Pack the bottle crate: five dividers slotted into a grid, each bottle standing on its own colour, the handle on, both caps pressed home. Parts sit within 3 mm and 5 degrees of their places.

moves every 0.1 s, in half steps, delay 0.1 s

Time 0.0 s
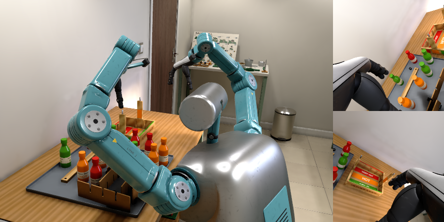C520 R518587581500600500424500565096t515488623i521606624m504606625e591584582 L452584503500600500576500434096t515512623i521394624m504394625e451578430

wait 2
R500502500 L500502500
Re504496502 Le499496496
Re507492502 Le497492494
R500500500e508490500 L500500500e499490493
Re508490500 Le497490491
Re511488500 Le499486490
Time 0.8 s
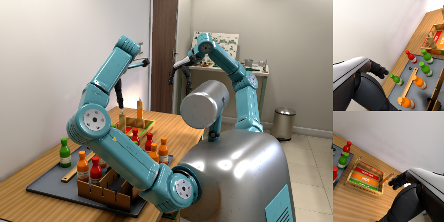C520 R519587581500600500424500565096t515488623i521606624m504606625e592583582 L452584503500600500575500434096t515512623i521394624m504394625e451577429

Re514484501 L499502501e499484487
Re514482501 Le499482487
Re514482501 Le499480487
R499504501e515480502 Le499478487
Re517478501 Le498478486
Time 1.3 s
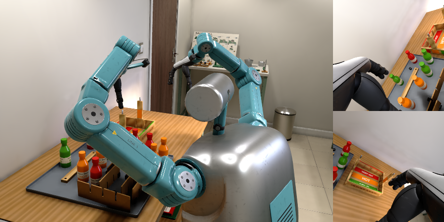C520 R518587581500600500424500565096t515488623i521606624m504606625e597578582 L452585503500600500576500435096t515512623i521394624m504394625e451571425

Re517474498 Le499476484
Re516476499 Le501476486
Re516476499 Le501476486
R500500500e514476498 Le500476489
Re513476499 Le500476489
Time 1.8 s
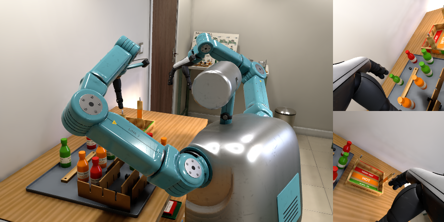C520 R518588581500600500424500565096t515488623i521606624m504606625e600572582 L452585503500600500575500434096t515512623i521394624m504394625e451566422

Re513474499 Le500476489
Re514472498 Le500474489
Re514472498 L501502499e500474489
Re511472498 Le502472490
Re511472498 L500500500e502472490
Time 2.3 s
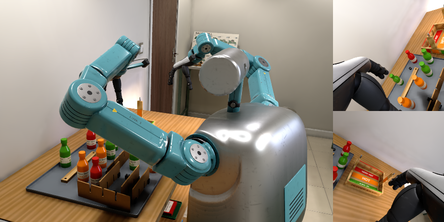C520 R518587581500600500424500565096t515488623i521606624m504606625e604564581 L452585503500600500575500434096t515512623i521394624m504394625e451558419

R500500500e511472498 Le502472490
Re511472498 Le502472490
Re511472498 Le502472493
Re509470497 L501498499e502472493
Re509470497 Le502472493
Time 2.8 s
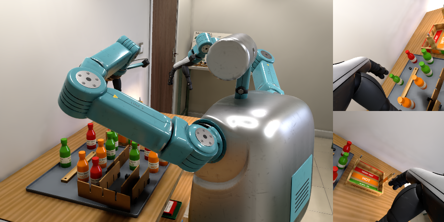C520 R518587581500600500424500565096t515488623i521606624m504606625e606558581 L452585503500600500575500434096t515512623i521394624m504394625e452552417

R500498500e509472497 Le503474494
Re506478497 Le502478496
Re504482499 Le500484497
Re504484499 Le500486497
Re504488499 Le501488499
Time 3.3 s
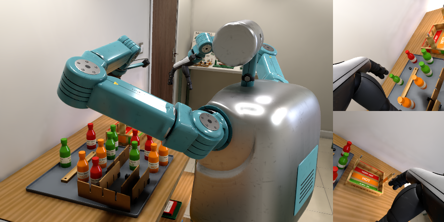C520 R518587581500600500424500565096t515488623i521606624m504606625e608551580 L452585503500600500575500434096t515512623i521394624m504394625e452545415

R501498499e503490500 L500498500e501490499
Re503494500 Le500492500
hold
hold
hold
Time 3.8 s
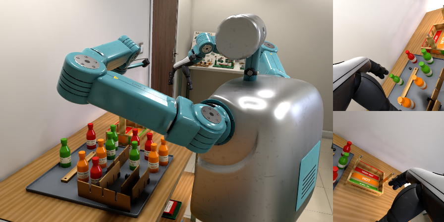C520 R518587581500600500424500566096t515488623i521606624m504606625e609549580 L452585503500600500575500434096t515512623i521394624m504394625e452543415

hold
hold
hold
B502496501
B504489501
B507481502
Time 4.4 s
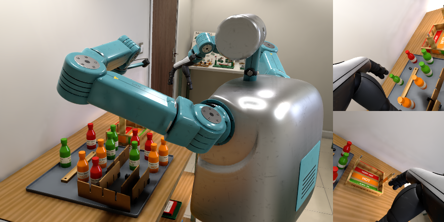C520 R518587581500600500424500565096t515488623i521606624m504606625e609549581 L452585503500600500576500434096t515512623i521394624m504394625e452543416

B510474503
R501500504 B513468505
B515462505
B518456506
B520451507
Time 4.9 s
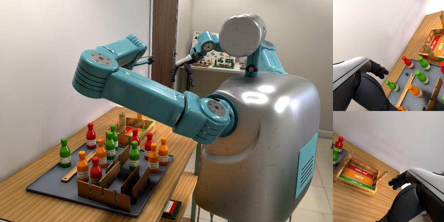C520 R522587596500600500423500564096t515488623i521606624m504606625e612549597 L457585517500600500576500435096t515512623i521394624m504394625e458543429

B521446507
B522442507
B524440508
B525438508
B526436508
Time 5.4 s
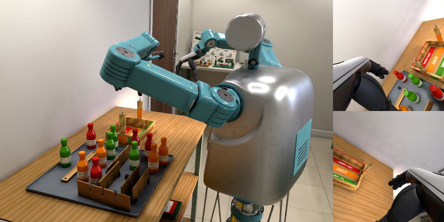C520 R529587625500600500422500562096t515488623i521606624m504606625e619549629 L466584544500600500578500438096t515512623i521394624m504394625e469543457

B526435509
B526435509
B526436509
B525438508
B523441508
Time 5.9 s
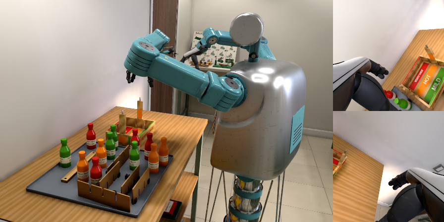C520 R535587661500600500420500560096t515488623i521606624m504606625e625549667 L475584578500600500580500440096t515512623i521394624m504394625e482543491

B522445507
B521449507
B519453506
B516458506
B514464505
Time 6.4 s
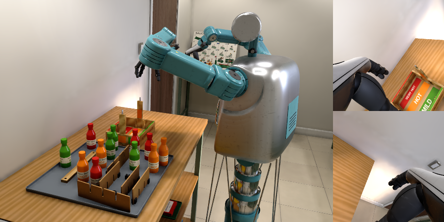C520 R540587691500600500418500557096t515488623i521606624m504606625e630549699 L482585606500600500582500443096t515512623i521394624m504394625e491543519

B512470504
B509477503
B506484502
B503492501
hold
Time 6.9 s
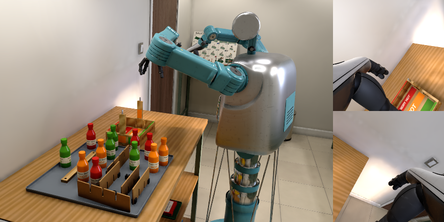C520 R542587706500600500417500556096t515488623i521606624m504606625e632549715 L485585620500600500583500444096t515512623i521394624m504394625e496543533

hold
hold
hold
hold
hold
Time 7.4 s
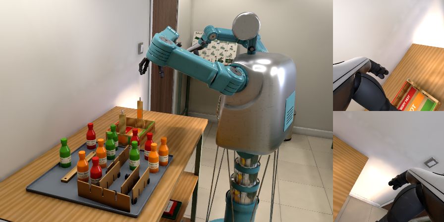C520 R542587706500600500417500556096t515488623i521606624m504606625e632549716 L485585620500600500583500444096t515512623i521394624m504394625e496543533

hold
L494498481500498500500t500496501i500505501m500505500
L489500461500496500500t500490501i500510501m500511500
L481508438501494501500t500489501i500512501m500512500
L477520426501494501500t500487500i500512500m500512500
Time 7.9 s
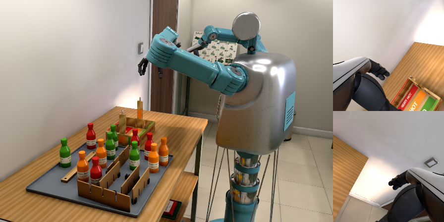C520 R542587706500600500417500556096t515488623i521606624m504606625e632549716 L484585615499600500584501445089t515505624i521402626m504401625e496544530

L475528420500494500500t500488500i500511500m500512500
L475530420500494500500t500488500i500511500m500512500
L476530421500492500500t500487500i500511500m500512500
L477532420499492501500t500488500i500512500m500512500e528536427
L477534420499492501500t500490500i500512500m500512500e534534430
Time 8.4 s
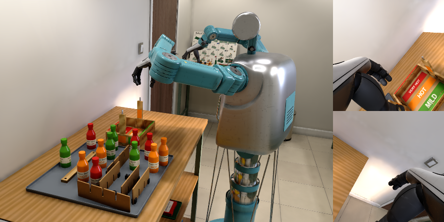C520 R542587706500600500417500556096t515488623i521606624m504606625e632549716 L476593592498600501587502451048t515485624i521422626m504421625e501556506

L476532421501492501500t500491500i500512500m500512500
L474532423501494501500t500491500i500511500m500511500
L475534420499494501500t500490500i500506500m500505500
L475534420499492501500t500501500m500501500
L476534421500492500500t500493498i500507498m500504499
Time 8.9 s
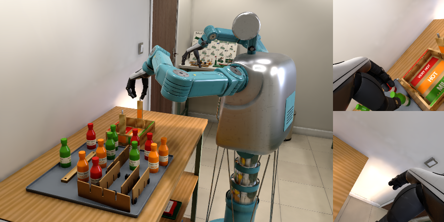C520 R542587706500600500417500556096t515488623i521606624m504606625e632549716 L470601573497600501590503457023t515473625i521435626m504435625e510565492

L476532421500492500500t500498500i500501500m500502500
L476532421501492501500t500495499i500503499m500501499
L476534421500494503500t501489497i500506498m500503498
L476534421499494501500t500501500i500499500m500501500e552532468
L474534423500492500500t500496499i500502500m500502500e546534476
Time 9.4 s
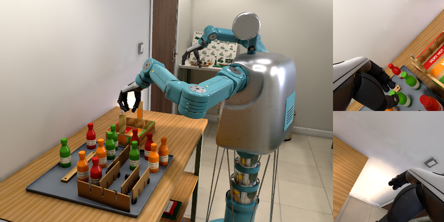C520 R542587706500600500417500556096t515488623i521606624m504606625e632549716 L464610552496600502593504462011t516465623i521442624m504438624e524575480

L476538424501492501500t500493498i500504499m500503500
L477542426500494503500t500502501i500499501m500499501
L479548427499494501500t499505502i500495501
L478552433500494500500
L481558438501494501500
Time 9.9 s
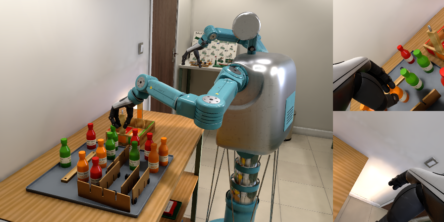C520 R542587706500600500417500556096t515488623i521606624m504606625e632549716 L458621532495600502595505468014t515467624i521439625m504437625e536581475

L485566446500494503500e524516494
L487572454499494501500t500501500
L490570471
L495562486
L499536493
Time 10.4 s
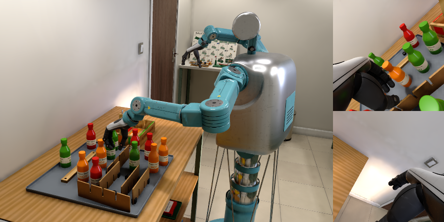C520 R542587706500600500417500556096t515488623i521606624m504606625e632549716 L454639520495600501596506472018t515470624i521437625m504437625e541584473

L500512497
hold
hold
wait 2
L501520501501500501500
L503540503t500498500i500502500m500503500
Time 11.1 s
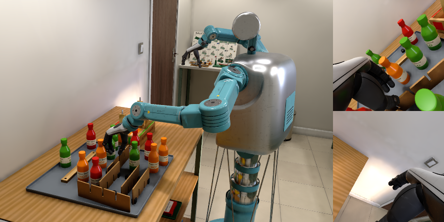C520 R542587706500600500417500556096t515488623i521606624m504606625e632549716 L454643520494600502596506472018t515470624i521437625m504437625e540583473

L503548500t500495500i500504500m500505500
L500542500i500504500m500505500
L500526500t500496500i500505500m500506500
Lt500496500i500505500m500506500
Lt500496500i500505500m500506500
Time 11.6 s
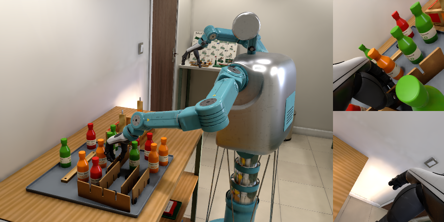C520 R542587706500600500417500556096t515488623i521606624m504606625e632549716 L454652520494600502596506472007t515465624i521442625m504444626e538583474

Lt500496500i500505500m500505500
Lt500501500i500505500m500501499
Lt500497499i500501499m500502498
L500498500t501493497i500502498m500503498
L500478500t501488496i499503498m500504499
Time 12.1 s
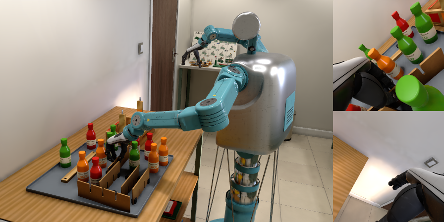C520 R542587706500600500417500556096t515488623i521606624m504606625e632549716 L454652520494600502596506472001t515463624i521447625m504447625e538583474

L500452500i499505498
L500422500m500504498
L500402500i500506498e514498495
L501394507e504500499
L499394517e491498503
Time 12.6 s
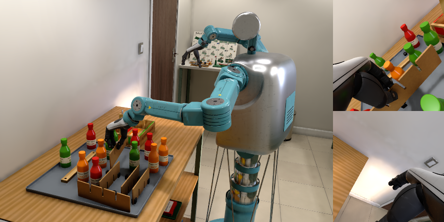C520 R542587706500600500417500556096t515488623i521606624m504606625e632549716 L454634520494600502596507472000t515461624i521446625m504448625e541582473

L497402535e474490508
L497410558e454482515
L497426576500502500500
L497440590
L495452597
